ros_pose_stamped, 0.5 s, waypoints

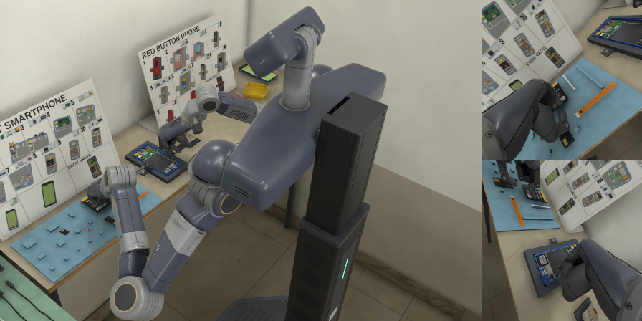R 466 -32 45, 0 0 -100, 77 63 0, 0, tips 21 44 80, 17 47 124, 6 44 74, -10 40 66, -22 39 60. L 456 232 29, 3 -3 -100, -98 18 -3, 3, tips 17 -34 106, 18 -61 108, 6 -43 74, -10 -40 66, -21 -39 60. Base. Camera -434 849 1078, 45 -62 -64, -79 -61 4
right_pose: {position: {x: 0.4661, y: -0.0318, z: 0.0453}, orientation: {x: -0.428, y: -0.904, z: 0.000, w: 0.000}}
right_gripper: {position: 0.0000}
right_thumb: {thumb_x: 0.0212, thumb_y: 0.0444, thumb_z: 0.0804}
right_index: {index_x: 0.0174, index_y: 0.0467, index_z: 0.1241}
right_middle: {middle_x: 0.0061, middle_y: 0.0436, middle_z: 0.0742}
right_ring: {ring_x: -0.0102, ring_y: 0.0401, ring_z: 0.0658}
right_little: {little_x: -0.0219, little_y: 0.0387, little_z: 0.0598}
left_pose: {position: {x: 0.4556, y: 0.2315, z: 0.0287}, orientation: {x: -0.641, y: 0.768, z: -0.020, w: 0.001}}
left_gripper: {position: 0.0031}
left_thumb: {thumb_x: 0.0171, thumb_y: -0.0338, thumb_z: 0.1063}
left_index: {index_x: 0.0180, index_y: -0.0608, index_z: 0.1080}
left_middle: {middle_x: 0.0062, middle_y: -0.0429, middle_z: 0.0737}
left_ring: {ring_x: -0.0095, ring_y: -0.0404, ring_z: 0.0661}
left_little: {little_x: -0.0213, little_y: -0.0392, little_z: 0.0599}
base: {forward: 0.0000, left: 0.0000, turn_left: 0.000}

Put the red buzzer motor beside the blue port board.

right_pose: {position: {x: 0.4663, y: -0.0325, z: 0.0454}, orientation: {x: -0.428, y: -0.904, z: -0.002, w: 0.001}}
right_thumb: {thumb_x: 0.0212, thumb_y: 0.0446, thumb_z: 0.0805}
right_index: {index_x: 0.0176, index_y: 0.0474, index_z: 0.1244}
right_middle: {middle_x: 0.0060, middle_y: 0.0436, middle_z: 0.0742}
right_ring: {ring_x: -0.0102, ring_y: 0.0402, ring_z: 0.0657}
right_little: {little_x: -0.0218, little_y: 0.0387, little_z: 0.0597}
left_pose: {position: {x: 0.4550, y: 0.3288, z: 0.0221}, orientation: {x: -0.607, y: 0.795, z: -0.018, w: 0.018}}
left_gripper: {position: 0.0037}
left_thumb: {thumb_x: 0.0171, thumb_y: -0.0337, thumb_z: 0.1063}
left_index: {index_x: 0.0179, index_y: -0.0604, index_z: 0.1074}
left_middle: {middle_x: 0.0062, middle_y: -0.0431, middle_z: 0.0740}
left_ring: {ring_x: -0.0096, ring_y: -0.0404, ring_z: 0.0655}
left_little: {little_x: -0.0209, little_y: -0.0392, little_z: 0.0595}
base: {forward: 0.0001, left: 0.0000, turn_left: 0.000}
